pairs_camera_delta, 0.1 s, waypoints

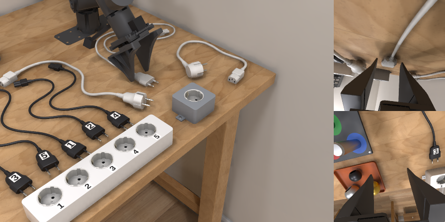R -384 107 582, -3 74 67, 71 -45 54, 75. L -70 -93 969, 48 84 24, 60 -52 61, 50. Camera 585, 1 -75 -66

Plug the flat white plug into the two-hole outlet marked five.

L: position x=+0 y=+2 z=+4 rotation rx=+0.1 ry=+0.0 rz=+0.0 grip=-5
